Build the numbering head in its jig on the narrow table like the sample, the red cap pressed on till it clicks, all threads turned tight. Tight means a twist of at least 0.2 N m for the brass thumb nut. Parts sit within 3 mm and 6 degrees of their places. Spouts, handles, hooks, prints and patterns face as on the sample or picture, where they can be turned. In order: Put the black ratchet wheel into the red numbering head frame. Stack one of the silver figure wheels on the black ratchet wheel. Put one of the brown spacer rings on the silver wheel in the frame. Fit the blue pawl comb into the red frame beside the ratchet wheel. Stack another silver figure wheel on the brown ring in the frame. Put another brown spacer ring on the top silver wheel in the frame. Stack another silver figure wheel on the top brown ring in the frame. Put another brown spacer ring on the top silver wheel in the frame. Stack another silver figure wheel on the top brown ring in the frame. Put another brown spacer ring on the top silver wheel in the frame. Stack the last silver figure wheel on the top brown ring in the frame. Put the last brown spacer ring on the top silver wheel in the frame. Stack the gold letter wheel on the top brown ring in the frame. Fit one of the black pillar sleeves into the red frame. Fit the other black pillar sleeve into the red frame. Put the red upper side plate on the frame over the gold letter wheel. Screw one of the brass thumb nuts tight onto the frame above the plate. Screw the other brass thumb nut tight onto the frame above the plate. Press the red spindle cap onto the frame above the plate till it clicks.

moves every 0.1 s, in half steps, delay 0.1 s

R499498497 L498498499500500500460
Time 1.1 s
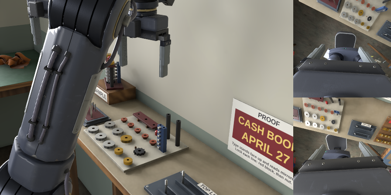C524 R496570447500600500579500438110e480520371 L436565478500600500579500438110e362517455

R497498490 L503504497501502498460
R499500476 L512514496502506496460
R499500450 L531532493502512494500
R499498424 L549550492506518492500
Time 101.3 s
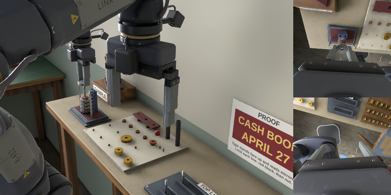C524 R496569389500600500579500438110e452527326 L445612532500600500555500416035e387533484

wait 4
L498506499
L498516499
L498524499
L498530499
L496538498
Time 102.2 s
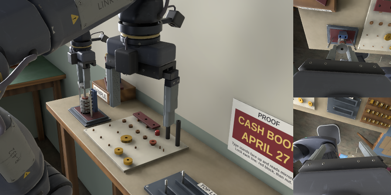C524 R496569389500600500579500438110e452527326 L445616532500600500555500416035e387534485

L498540499
L499530497
L499518497
L498506499
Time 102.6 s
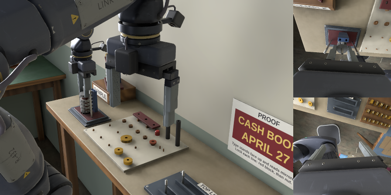C524 R496569389500600500579500438110e452527326 L445624532500600500555500416035e388536487

hold
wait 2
L498498499500500500510
L498498499500500500506
hold
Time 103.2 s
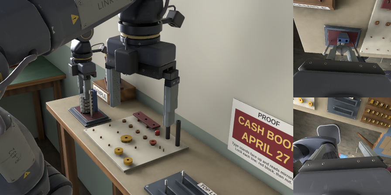C524 R496569389500600500579500438110e452527326 L445624532500600500555500416035e388536487

hold
hold
hold
L498496499
L498486499500502500500
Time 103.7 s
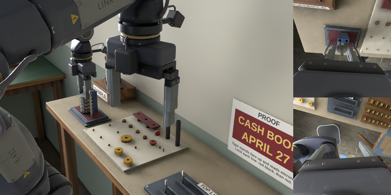C524 R496569389500600500579500438110e452527326 L445624532500600500555500416041e388536487

L499470497
L502444494500506500500
L510424491500510500500
L531426472500512500500
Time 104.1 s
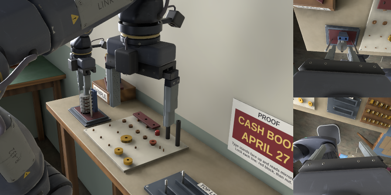C524 R496569389500600500579500438110e452527326 L445616532500600500552500415041e387533484

L553446450500514500500
L570474436500514500500
L576498430500512500500
L576518430500512500500
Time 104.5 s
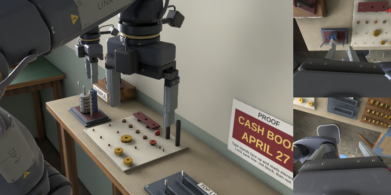C524 R496569389500600500579500438110e452527326 L458607521500600500543500410041e394533481

L573530433501512498500
L570540434501512498500
L568546435500512500500
L570550436500512500500
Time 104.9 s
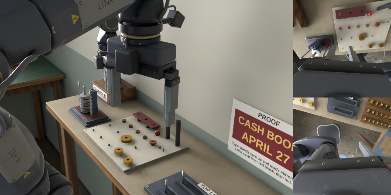C524 R496569389500600500579500438110e452527326 L474614507500600500535500406041e405536478

L569548437501512498500
L569548437501512498500
L567550437500512500500
L569550437500510500500
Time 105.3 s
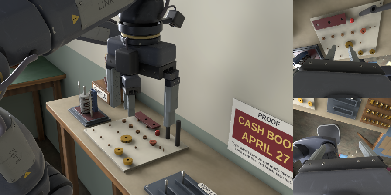C524 R496569389500600500579500438110e452527326 L489625494499600500527501404041e419543475

L565546440501510498500
L553538450499510497500
L533528466499506497500
L518522482
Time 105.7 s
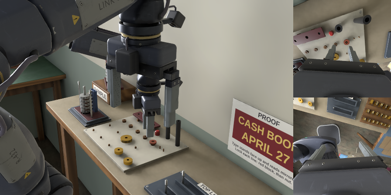C524 R497570389500600500579500438110e452527326 L502634482500600500520500402041e429551471

L505514493500502500500
L498506499
hold
hold
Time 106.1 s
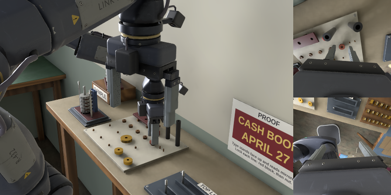C524 R496570389500600500579500438110e452527326 L504637481500600500519500402041e430553470

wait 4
L497498501
hold
hold
hold
L497504501501500498490
L497510501
L496510500
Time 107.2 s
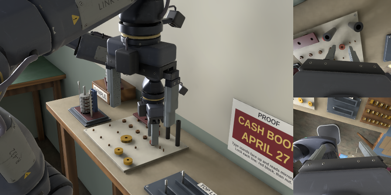C524 R496570389500600500579500438110e452527326 L504638481500600500519500402041e430553471

L496506498
L498502499
hold
hold
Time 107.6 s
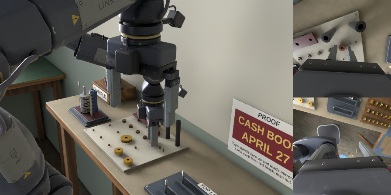C524 R496570389500600500579500438110e452527326 L504639481500600500519500402031e431553471

hold
hold
hold
L498498499500500500469
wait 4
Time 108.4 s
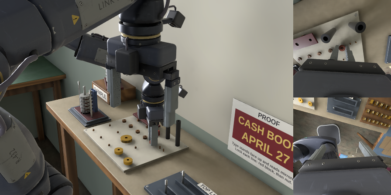C524 R496570389500600500579500438110e452527326 L504639481500600500519500402020e431553471

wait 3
L492488503500498500500
L485476511
L465468527500494500500
L448464543500490500500e452468528
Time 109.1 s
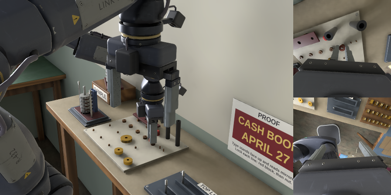C524 R497570389500600500579500438110e452527326 L502636482500600500520500402020e427550472

L433456557500488500500
L426452565500486500500
L421450567499484502500
L422452563499486502500
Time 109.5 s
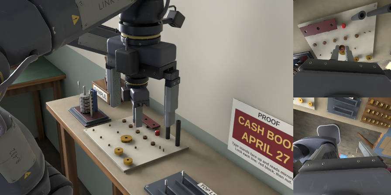C524 R496569389500600500579500438110e452527326 L488627495501600500529500404020e414541478

L424450564500486500500
L423450566500486500500
L423454568500486500500
L421460567500484500500
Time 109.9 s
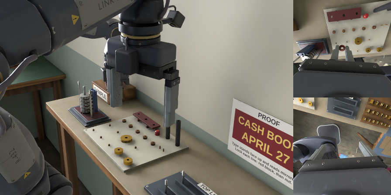C524 R496569389500600500579500438110e452527326 L472617509500600500539500408020e400535480

L418466568500484500500
L420476569499486502500
L423484568499486502500
L430492560500488500500
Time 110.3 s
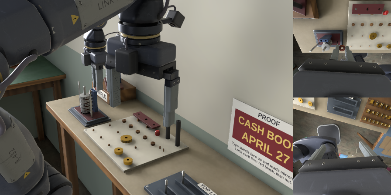C524 R496569389500600500579500438110e452527326 L454611524500600500549500413020e390533483

L448498542503492499500
L467506528502494501500
L485510511
L495510502
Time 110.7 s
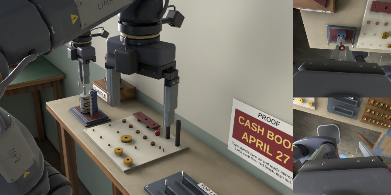C524 R496569389500600500579500438110e452527326 L445611532500600500555500416020e386533484

L499506497
hold
hold
hold
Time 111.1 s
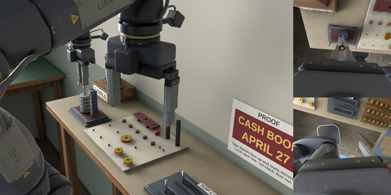C524 R496569389500600500579500438110e452527326 L445612532500600500555500416020e386533484

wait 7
L498506499
L498512499
L498520499
L499524497
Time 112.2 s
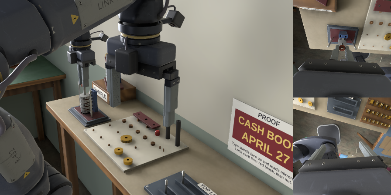C524 R496569389500600500579500438110e452527326 L445615532500600500555500416020e387534485

L499530497
L498532499
L498526499
L498514499
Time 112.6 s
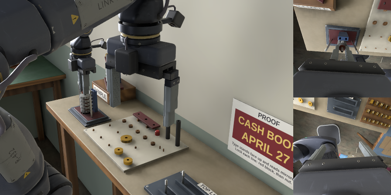C524 R496569389500600500579500438110e452527326 L445621532500600500555500416020e388535486

hold
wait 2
L499498497500500500525
hold
hold
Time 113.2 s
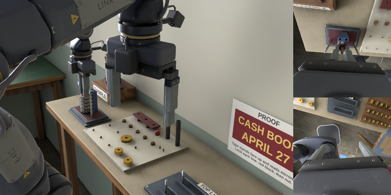C524 R496569389500600500579500438110e452527326 L445622532500600500555500416020e388535486

hold
hold
hold
L494498498
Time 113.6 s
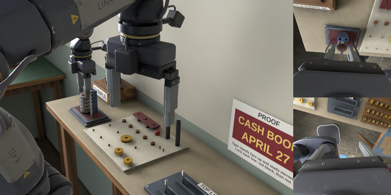C524 R496569389500600500579500438110e452527326 L445622532500600500555500416045e388535486

L484494491
L472488478
L462480465
L480472455
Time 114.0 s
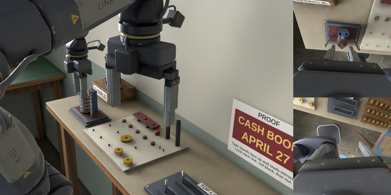C524 R496569389500600500579500438110e452527326 L440620528500600500555500416045e383531483

L514464450
L548462446
L565466440
L571482436
